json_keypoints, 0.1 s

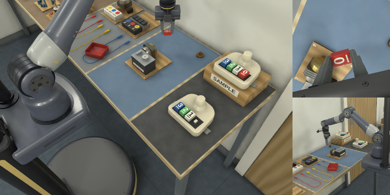R 680 29 119, 1 0 -100, 75 -66 1, 35. Base. Camera 40 -649 790, 36 51 -78, 77 -64 -6
{"arm": {"points": [679.1, 28.6, 238.5, 659.3, 47.0, 118.3, 700.9, 10.3, 118.7]}, "base": [0.0, 0.0, 0.000]}

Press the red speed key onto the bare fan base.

{"arm": {"points": [650.9, -24.0, 242.1, 645.7, -15.1, 122.1, 655.9, -32.3, 122.0]}}
